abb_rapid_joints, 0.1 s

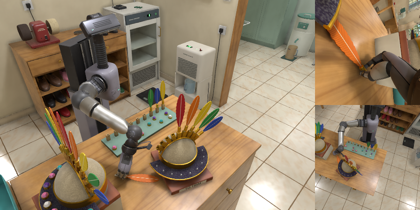R joints 134 53 24 74 86 80 -105, 487 -493 14, -31 -3 -95, 31 -95 -7, 2, tips 13 30 105, 13 51 105, 5 37 60, -8 34 54. Torso joints 530. Base. Camera 892 -985 839, -35 73 -58, 90 43 -1
MoveAbsJ [133.9,53.2,23.7,73.5,85.8,79.7,-104.8], vmax, fine, tool0;
g_MoveTo 1.7;
Set_thumb [12.7,29.7,104.5];
Set_index [13.0,51.1,105.0];
Set_middle [5.4,36.7,60.5];
Set_ring [-8.2,34.1,53.9];
Set_torso [529.6];
Set_base [0.0,0.0,0.0];

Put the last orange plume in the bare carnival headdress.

MoveAbsJ [135.0,53.1,23.8,73.5,86.2,80.9,-105.1], vmax, fine, tool0;
g_MoveTo 0.0;
Set_thumb [13.7,41.7,100.5];
Set_index [14.8,41.1,101.6];
Set_middle [5.4,36.7,57.5];
Set_ring [-8.2,34.1,51.9];
